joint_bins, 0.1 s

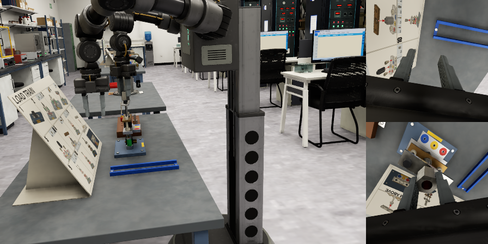R joints 105 -2 -105 111 -70 8 158, 403 4 1009, 0 0 -100, -70 71 0, 30. L joints 109 34 -122 110 -65 8 -108, 500 263 991, 0 0 -100, -100 2 0, 42. Torso joints 793. Base. Camera 351 1436 1242, -13 -96 -25, -99 14 -5

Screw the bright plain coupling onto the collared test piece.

128 128 127 128 129 128 131 97 128 128 128 128 128 128 128 97 128 128 128 128
